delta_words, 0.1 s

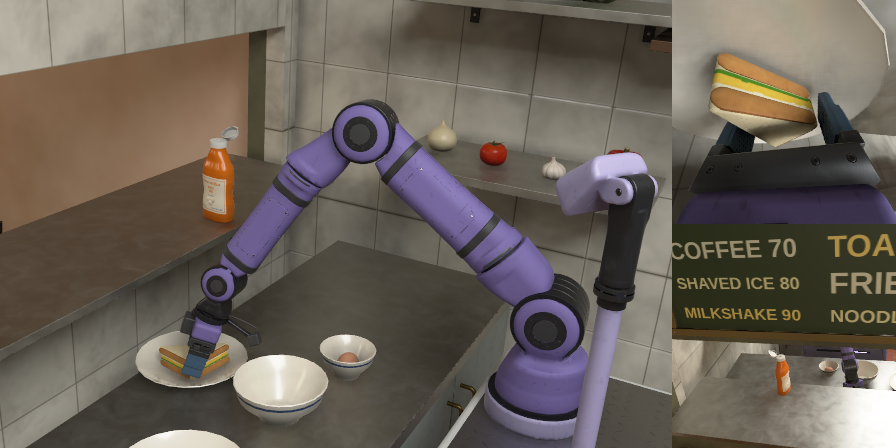R -245 868 1427, -32 95 -4, 9 -1 -100, 76. Camera 904, 2 36 93, 100 -5 0

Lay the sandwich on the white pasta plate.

R right 0 tipaway 0 open 11
